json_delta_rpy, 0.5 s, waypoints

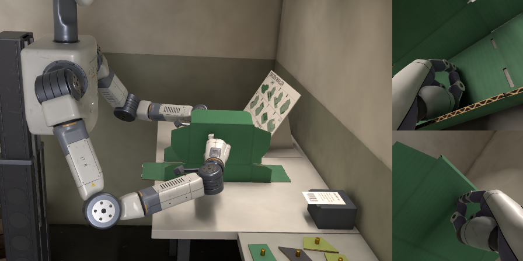R 523 -16 130, 17 83 -53, 10 52 85, 0, tips 32 78 94, 28 109 122, 5 40 64, -10 38 59, -22 38 55. L 517 157 -6, 5 -25 -97, -20 95 -25, 0, tips 33 -78 94, 29 -110 122, 5 -40 64, -10 -37 59, -21 -37 54. Base. Camera 348 -1442 745, 7 93 -35, 100 -6 5

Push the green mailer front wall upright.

{"right": {"position": {"x": 2.7, "y": -95.3, "z": -25.3}, "rotation": {"roll": -0.9, "pitch": 0.6, "yaw": 0.0}, "index": {"index_x": 0.7, "index_y": 0.6, "index_z": -1.1}, "middle": {"middle_x": 0.0, "middle_y": 0.0, "middle_z": 0.1}, "ring": {"ring_x": 0.0, "ring_y": 0.0, "ring_z": -0.2}, "little": {"little_x": -0.3, "little_y": 0.3, "little_z": 0.2}}, "left": {"position": {"x": -0.9, "y": 0.4, "z": -6.3}, "rotation": {"roll": 1.3, "pitch": 0.2, "yaw": 0.0}, "thumb": {"thumb_x": 0.0, "thumb_y": 0.1, "thumb_z": 0.0}, "index": {"index_x": -1.5, "index_y": 10.9, "index_z": 3.5}, "middle": {"middle_x": 0.0, "middle_y": 0.1, "middle_z": 0.5}, "ring": {"ring_x": 0.0, "ring_y": -0.1, "ring_z": -0.3}, "little": {"little_x": 0.2, "little_y": 0.0, "little_z": 0.0}}, "base": {"forward": 0.0, "left": 0.2, "turn_left": 0.0}}
